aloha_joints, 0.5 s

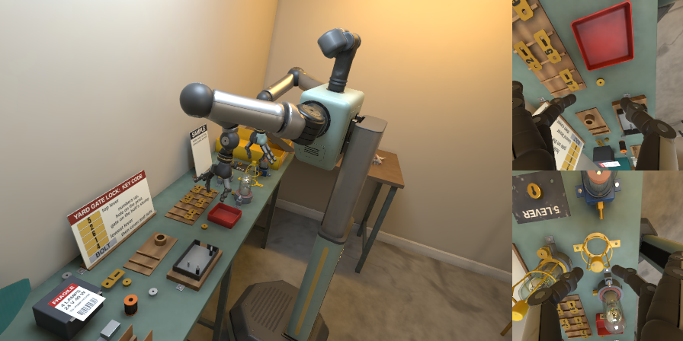R joints 99 37 -114 125 -71 -4 -11, 402 -161 155, -1 0 -100, -99 -11 1, 42, tips 0 -31 145, 23 101 130, 0 29 147, -23 101 130. L joints 105 46 -125 137 -75 -14 163, 357 268 154, 5 17 -98, -97 24 0, 66, tips 0 44 144, 23 -102 129, 0 -40 146, -23 -102 129. Torso joints 876. Base. Camera -190 1159 824, 35 -82 -46, -87 -47 16
[1.829, 0.808, -2.184, 2.388, -1.317, -0.238, 2.850, 0.53, 0.000, 0.044, 0.144, 0.023, -0.102, 0.129, 0.000, -0.040, 0.146, -0.023, -0.102, 0.129, 1.727, 0.646, -1.998, 2.180, -1.231, -0.074, -0.189, 0.34, 0.000, -0.031, 0.145, 0.023, 0.101, 0.130, 0.000, 0.029, 0.147, -0.023, 0.101, 0.130, 0.876, 0.000, 0.000, 0.000]

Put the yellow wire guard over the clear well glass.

[1.829, 0.808, -2.184, 2.389, -1.317, -0.238, 2.851, 0.34, 0.000, 0.033, 0.144, 0.023, -0.102, 0.129, 0.000, -0.029, 0.146, -0.023, -0.103, 0.129, 1.680, 0.636, -2.017, 2.150, -1.205, -0.123, -0.212, 0.34, 0.000, -0.031, 0.144, 0.023, 0.103, 0.130, 0.000, 0.029, 0.147, -0.023, 0.103, 0.130, 0.876, 0.000, 0.000, 0.000]
